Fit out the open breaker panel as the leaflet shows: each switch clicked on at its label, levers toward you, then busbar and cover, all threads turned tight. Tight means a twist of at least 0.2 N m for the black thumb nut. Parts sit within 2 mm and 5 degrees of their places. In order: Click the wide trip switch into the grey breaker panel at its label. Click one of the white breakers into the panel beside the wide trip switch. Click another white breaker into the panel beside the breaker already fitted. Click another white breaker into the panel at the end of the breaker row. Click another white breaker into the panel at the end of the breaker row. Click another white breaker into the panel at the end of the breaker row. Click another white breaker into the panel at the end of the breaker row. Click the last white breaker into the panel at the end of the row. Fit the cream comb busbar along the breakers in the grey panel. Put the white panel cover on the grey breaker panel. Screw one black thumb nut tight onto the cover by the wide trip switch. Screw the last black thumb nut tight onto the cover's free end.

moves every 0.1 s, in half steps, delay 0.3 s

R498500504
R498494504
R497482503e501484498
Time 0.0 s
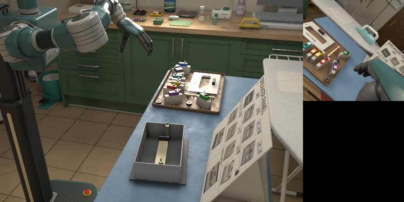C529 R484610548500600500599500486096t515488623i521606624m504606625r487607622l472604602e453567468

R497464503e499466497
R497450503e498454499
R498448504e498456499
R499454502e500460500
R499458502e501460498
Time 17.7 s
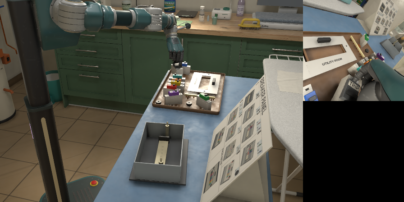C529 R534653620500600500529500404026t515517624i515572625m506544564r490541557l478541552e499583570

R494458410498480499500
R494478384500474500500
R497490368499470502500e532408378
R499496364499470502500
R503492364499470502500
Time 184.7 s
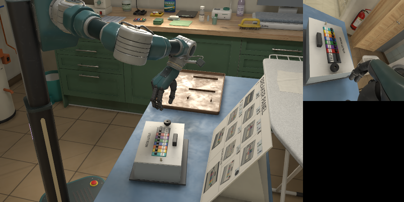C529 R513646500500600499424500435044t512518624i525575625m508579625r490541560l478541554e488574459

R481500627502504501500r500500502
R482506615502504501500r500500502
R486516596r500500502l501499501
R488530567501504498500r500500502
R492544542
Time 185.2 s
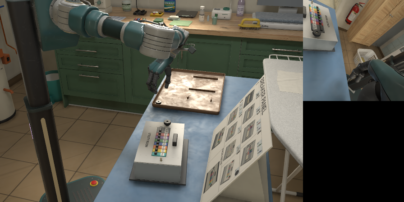C529 R509646537500600500421500438050t514515624i524579626m506580625r490541564l478540559e505579482

R494556519
R497560507
R497556501
R498548499
R497536501
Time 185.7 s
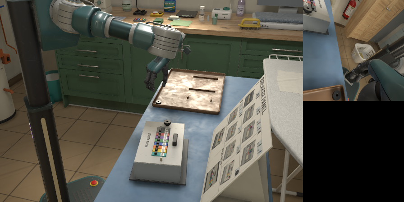C529 R507655553500600500420500441050t514515624i524579626m506579625r490540566l479539560e510585496

R496522500
R497510501
R498502499
hold
hold
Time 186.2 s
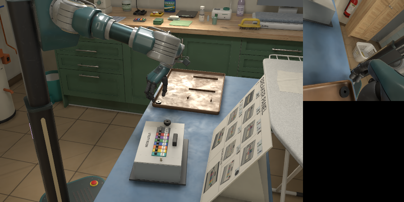C529 R507666553500600500420500440050t514515624i524579626m506579625r490540566l479539560e509590498

hold
hold
hold
R496498500
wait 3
R491496496498500504500
R483494490494500508500
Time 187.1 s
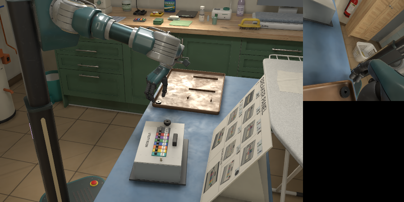C529 R507666553500600500420500441050t514515624i524579626m506579625r490540566l479539560e509590498

R475492482491500511500
R468492479489500515500
R469494480489500515500e501496498
R474498484491500511500e500500500
R486504492e500500500
R490510498e499506502
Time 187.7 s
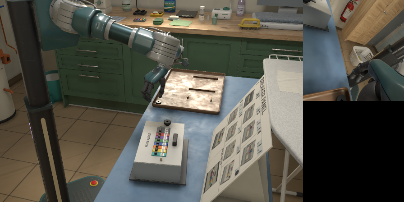C529 R502665549493600495420491441050t514515624i524579626m506579625r490540566l479539560e509590497

R496510500
R497508501
hold
R497502501
hold
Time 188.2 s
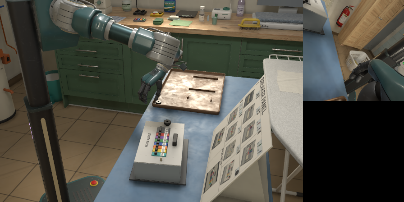C529 R499667547488599491420485441050t515515624i524579626m506579625r490540566l479539560e509591498

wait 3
R497500501
R501500503
R505502504
R510502507
R514502508
R516500509
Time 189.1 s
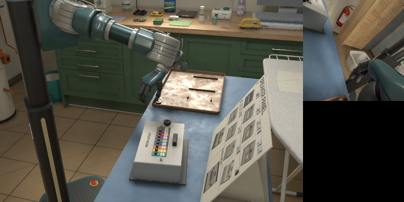C529 R499667547488599491420485441050t515515624i524579626m506579625r490540566l479539560e509591498

R515500511
R513502510t501499500
R514502508
R512502507
R508502506
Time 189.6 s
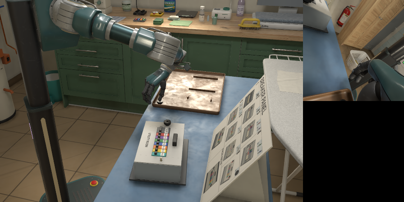C529 R503668549488599491420485441049t515515624i524579626m506579625r490540566l479539560e509592501

R503500503499498502500
Rt500497501
R497502501500500500500
R496502500
hold
